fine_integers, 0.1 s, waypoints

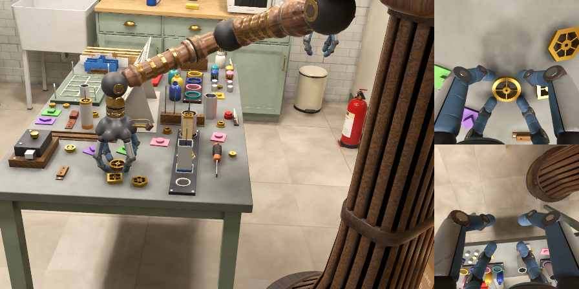R 525 -301 308, 0 0 -100, 0 100 0, 69, tips 0 -45 179, 44 0 179, 0 44 179, -44 0 179. L 593 582 19, 0 0 -100, -99 -11 0, 69, tips 0 45 179, 44 0 179, 0 -44 179, -44 0 179. Base. Camera -680 1238 872, 67 -57 -48, -62 -78 6
52525,-30114,30757,-1,-31400,-4,6922,0,-4452,17924,4439,3,17881,-1,4430,17875,-4432,2,17876,59284,58206,1890,23434,-20911,-9,6894,0,4461,17889,4404,10,17897,-5,-4393,17882,-4414,34,17916,0,0,0

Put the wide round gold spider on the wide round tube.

52542,-30105,30755,1,-31411,5,6897,0,-4449,17929,4448,2,17907,-1,4496,17905,-4496,2,17906,59309,58151,1917,23543,-20845,-19,6692,0,4163,17887,4099,10,17900,-5,-4110,17887,-4131,34,17922,0,0,0
